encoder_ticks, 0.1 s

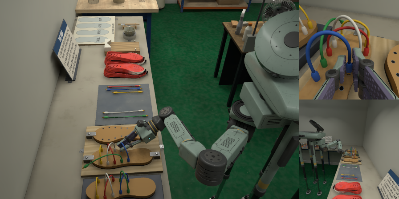R joints -54 107 95 138 -35 -93 71, 752 -8 74, 86 30 -42, 33 -94 1, 10. Torso joints 603. Base. Camera 736 752 1027, -9 -74 -66, -99 10 3
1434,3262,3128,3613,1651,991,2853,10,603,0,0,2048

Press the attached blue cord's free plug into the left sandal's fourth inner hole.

1436,3258,3136,3612,1657,991,2849,0,603,0,0,2048
